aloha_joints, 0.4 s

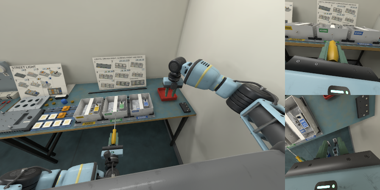R joints 88 36 -74 75 79 -96 47, 556 -257 214, -1 1 -100, -16 -99 -1, 33. L joints 48 30 -107 99 -58 -91 -73, 412 128 45, 100 0 0, 0 -99 -16, 25. Torso joints 506. Base. Head -8 42. Camera 111 -12 638, 74 -10 -67, -14 -99 0
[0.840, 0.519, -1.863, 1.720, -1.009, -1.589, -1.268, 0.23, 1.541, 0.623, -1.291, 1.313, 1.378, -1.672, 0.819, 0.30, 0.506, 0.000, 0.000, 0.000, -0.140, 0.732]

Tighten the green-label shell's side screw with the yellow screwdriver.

[0.728, 0.539, -1.717, 1.716, -1.088, -1.502, -0.404, 0.00, 1.539, 0.622, -1.292, 1.311, 1.378, -1.671, 0.818, 0.30, 0.507, 0.000, 0.000, 0.000, -0.141, 0.730]
